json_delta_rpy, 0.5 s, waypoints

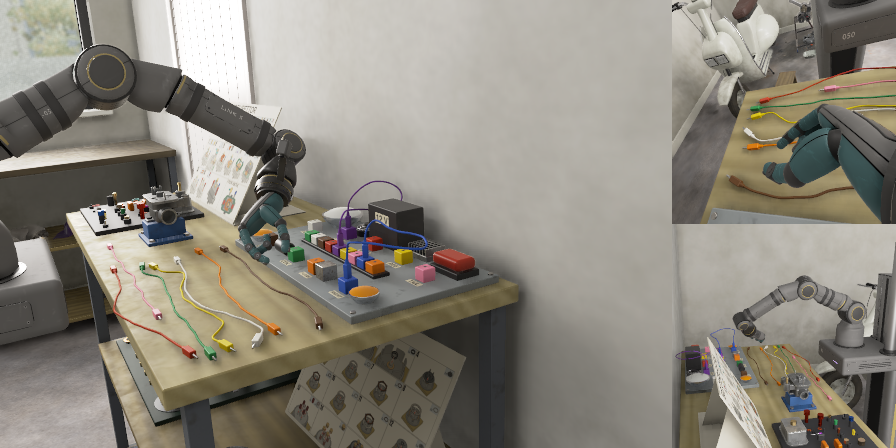R 475 -178 89, 5 -84 -53, -91 18 -37, 13, tips 13 21 104, 13 57 105, 6 37 62. Base. Camera 135 -1035 378, 45 85 -26, 88 -48 -6

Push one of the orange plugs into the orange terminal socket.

{"arm": {"position": {"x": -30.4, "y": -35.5, "z": -40.4}, "rotation": {"roll": -0.9, "pitch": 20.4, "yaw": 6.2}, "thumb": {"thumb_x": 0.1, "thumb_y": -0.5, "thumb_z": -0.1}, "index": {"index_x": -0.1, "index_y": 0.8, "index_z": 0.3}, "middle": {"middle_x": -0.1, "middle_y": 0.1, "middle_z": 0.8}}, "base": {"forward": 0.0, "left": 0.1, "turn_left": 0.0}}
